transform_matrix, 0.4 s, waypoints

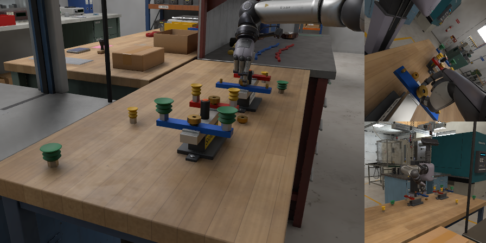R 365 -466 972, -1 0 -100, 7 100 0, 6, tips 1 29 101, 15 56 104, 6 38 53, -9 36 47. Base. Camera 288 456 1204, 25 -90 -37, -96 -27 2
matrix: -0.998 0.065 -0.014 0.365 0.065 0.998 0.005 -0.466 0.014 0.004 -1.000 0.972; gripper: 0.006; thumb: 0.001 0.029 0.101; index: 0.015 0.056 0.104; middle: 0.006 0.038 0.053; ring: -0.009 0.036 0.047
base: 0.000 0.000 0.000

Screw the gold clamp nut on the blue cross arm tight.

matrix: -0.965 0.261 -0.004 0.368 0.261 0.965 0.007 -0.465 0.005 0.006 -1.000 0.972; gripper: 0.000; thumb: 0.024 0.068 0.073; index: 0.024 0.011 0.074; ring: -0.009 0.036 0.048
